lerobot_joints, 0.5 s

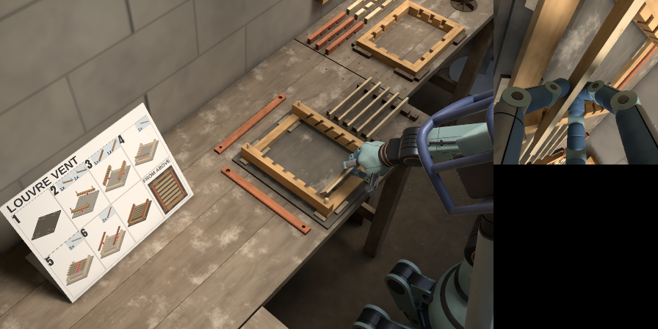R joints -9 -28 140 -27 20 35, 378 19 93, 60 -4 -80, 79 -5 60, 4, tips 0 -16 147, 7 4 146, -6 4 147. Torso joints 54. Base. Camera 16 910 1260, 39 -49 -78, -78 -63 0
{"j1.pos": -8.6, "j2.pos": -27.6, "j3.pos": 139.6, "j4.pos": -27.4, "j5.pos": 19.8, "j6.pos": 34.6, "grip.pos": 3, "thumb_x.pos": 0.0, "thumb_y.pos": -15.6, "thumb_z.pos": 147.3, "index_x.pos": 6.9, "index_y.pos": 4.2, "index_z.pos": 146.5, "middle_x.pos": -5.8, "middle_y.pos": 3.9, "middle_z.pos": 146.8, "t1.pos": 54.4, "forward.pos": 0.0, "left.pos": 0.0, "turn_left.pos": 0.0}

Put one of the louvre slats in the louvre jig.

{"j1.pos": -7.2, "j2.pos": -23.0, "j3.pos": 140.9, "j4.pos": -38.0, "j5.pos": 12.9, "j6.pos": 44.9, "grip.pos": 0, "thumb_x.pos": 0.0, "thumb_y.pos": -10.7, "thumb_z.pos": 145.3, "index_x.pos": 2.4, "index_y.pos": 1.7, "index_z.pos": 144.1, "middle_x.pos": -0.8, "middle_y.pos": 0.4, "middle_z.pos": 143.7, "t1.pos": 54.4, "forward.pos": 0.2, "left.pos": 0.1, "turn_left.pos": 0.0}
